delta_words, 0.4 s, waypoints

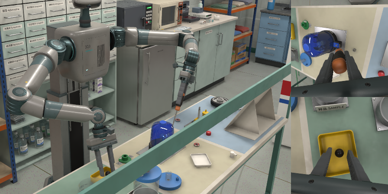R -140 968 1452, 20 94 -27, -82 1 -58, 44. L 210 813 1904, -24 89 -39, 35 46 82, 29. Base. Camera 1020, 1 38 92, 100 -3 0

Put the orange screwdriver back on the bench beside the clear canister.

R right 9 up 75 away 30 tipaway 3 cw 3 tipright 1 L right 0 close 10 B500500500
